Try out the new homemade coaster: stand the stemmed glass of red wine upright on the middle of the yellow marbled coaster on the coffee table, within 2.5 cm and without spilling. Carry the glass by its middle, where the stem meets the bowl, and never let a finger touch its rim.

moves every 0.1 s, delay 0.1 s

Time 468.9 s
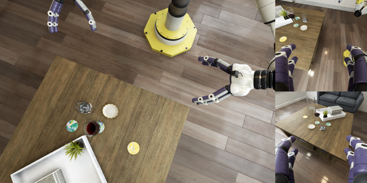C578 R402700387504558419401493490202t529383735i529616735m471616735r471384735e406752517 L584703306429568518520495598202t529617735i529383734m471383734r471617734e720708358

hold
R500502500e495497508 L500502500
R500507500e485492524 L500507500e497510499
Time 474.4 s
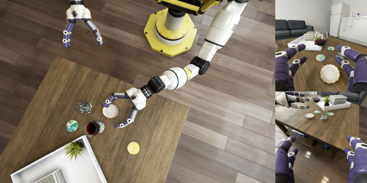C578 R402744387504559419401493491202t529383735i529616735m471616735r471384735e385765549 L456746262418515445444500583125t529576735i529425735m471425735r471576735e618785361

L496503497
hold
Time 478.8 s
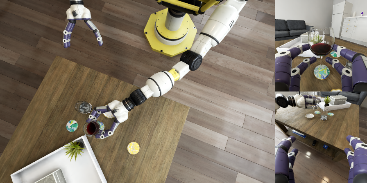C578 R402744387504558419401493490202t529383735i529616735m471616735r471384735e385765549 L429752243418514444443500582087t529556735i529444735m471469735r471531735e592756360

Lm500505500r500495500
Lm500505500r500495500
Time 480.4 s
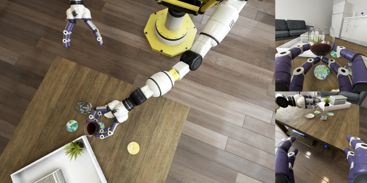C578 R402744387504558419401493490202t529383735i529616735m471616735r471384735e385765549 L429752243418514444443500582082t529554734i529446734m471486734r471514734e592756360

hold
L500494500m500512495
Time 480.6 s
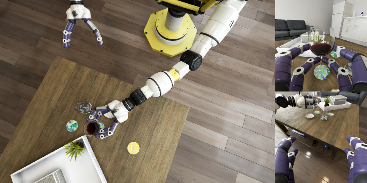C578 R402744387504558419401493490202t529383735i529616735m471616735r471384735e385765549 L429752243418514444443500582082t529554734i529446734m471486734r471514734e592756360

L501488499
L505480498500499500500
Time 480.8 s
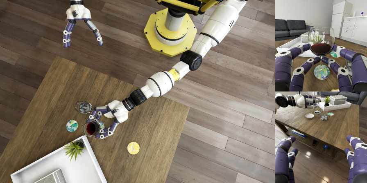C578 R402744387504558419401493490202t529383735i529616735m471616735r471384735e385765549 L429752243418514444443500582082t529554734i529446734m471486734r471514734e592756360

L510476495501498500500
L518478490501496500500
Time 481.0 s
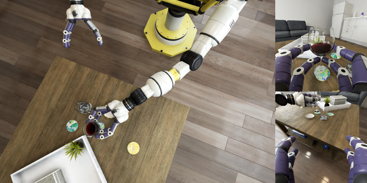C578 R402744387504558419401493490202t529383735i529616735m471616735r471384735e385765549 L430747242419514443443500582082t529554734i529446734m471486734r471514734e592755359

L527482485500494500500e511510497
L534490481499492501500e513518499
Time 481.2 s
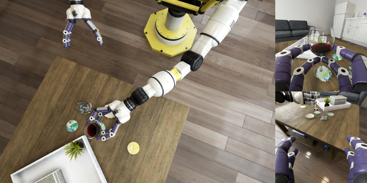C578 R402744387504558419401493490202t529383735i529616735m471616735r471384735e385766549 L434743240421515441440500580082t529554734i529446734m471486734r471514734e593756359

L538495479499490501500e511522503
L538499479499489501500e506522507
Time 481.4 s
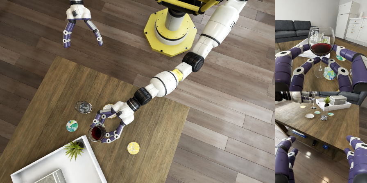C578 R402744387504558419401493490202t529383735i529616735m471616735r471384735e385766549 L442741236424515436436500577082t529554734i529446734m471486734r471514734e596759358

L538499479499488501500e502521510
L538500479499487501500e500519510
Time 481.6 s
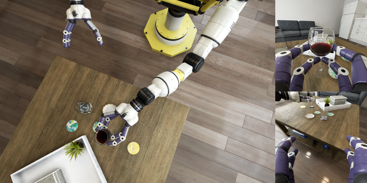C578 R402744387504558419401493490202t529383735i529616735m471616735r471384735e385766549 L450741231429515431430500572082t529554734i529446734m471486734r471514734e598763359

L538500479500486500500
L538500479499486500500
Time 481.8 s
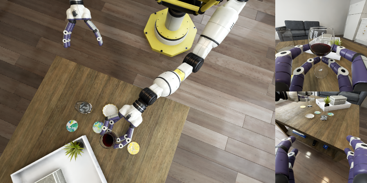C578 R402744387504558419401494490202t529383735i529616735m471616735r471384735e386766549 L458741227435514426425500566082t529554734i529446734m471486734r471514734e599767360

L538498479499487500500
L537500479499487500500e498509507
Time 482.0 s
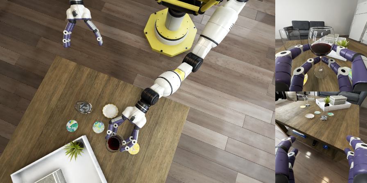C578 R402744387504558419401493490202t529383735i529616735m471616735r471384735e385766549 L467741222442515420419500559082t529554734i529446734m471486734r471514734e599770362

L536501480499488500500e500507505
L536504480499489500500e501507504
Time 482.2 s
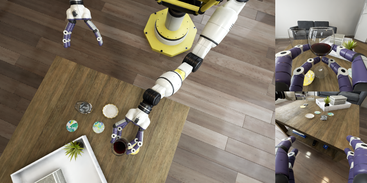C578 R402744387504558419401493490202t529383735i529616735m471616735r471384735e385766549 L475741217448515416415500553082t529554734i529446734m471486734r471514734e599771362

L534506482499491500500e503507503
L525512486500494500500e505509502
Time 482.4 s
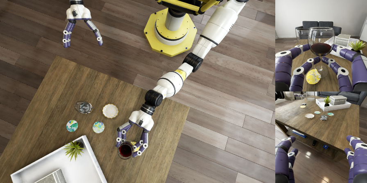C578 R402744387504558419401493490202t529383735i529616735m471616735r471384735e385766549 L483742213453514413412500547082t529554734i529446734m471486734r471514734e600773363

L518516490500496500500e505510502
L510517494e503508503
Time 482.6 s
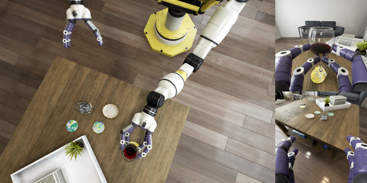C578 R402744387504558419401493490202t529383735i529616735m471616735r471384735e385766549 L488745210456515411410500544082t529554734i529446734m471486734r471514734e602774363

L504512498e502506504
L500505500
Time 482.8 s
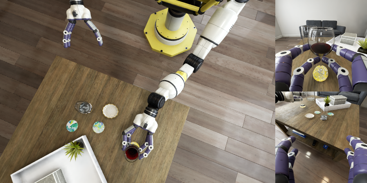C578 R402744387504558419401493490202t529383735i529616735m471616735r471384735e385766549 L490748209457515411410500543082t529554734i529446734m471486734r471514734e603777363

hold
hold
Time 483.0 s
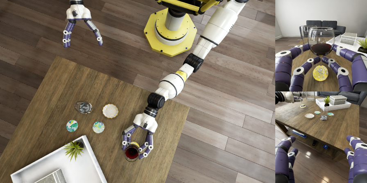C578 R402744387504558419401493490202t529383735i529616735m471616735r471384735e385765549 L489750209457514411410500543082t529554734i529446734m471486734r471514734e603777364

L500498501
hold
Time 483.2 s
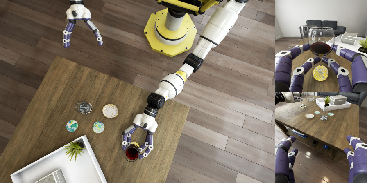C578 R402744387504558419401493490202t529383735i529616735m471616735r471384735e385765549 L490749209458514411410500543082t529554734i529446734m471486734r471514734e603777364

L501502500
L501504498
